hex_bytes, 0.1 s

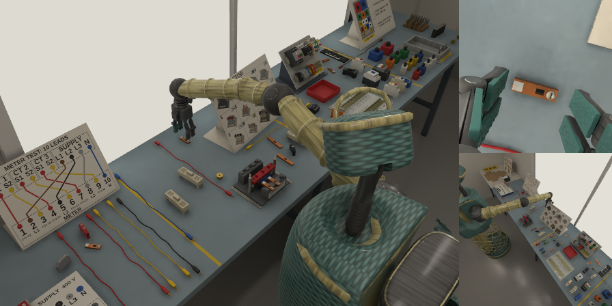R -207 1242 1530, 1 100 1, 76 0 -65, 66. Base. Camera 1298, 0 67 74, 100 0 0

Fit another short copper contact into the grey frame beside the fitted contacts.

8027FE88180080080069F800800800
